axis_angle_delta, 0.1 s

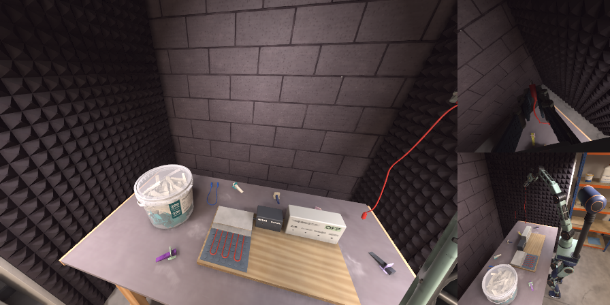R 594 -346 590, 67 -31 -67, -50 -86 -11, 13. Base. Camera 7 159 658, 84 23 -49, 26 -96 0

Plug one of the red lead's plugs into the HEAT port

position: -3.7 0.2 0.2; rotation: -0.23 0.64 0.73 9.6; gripper: 0.0
base: 0.0 0.0 0.0
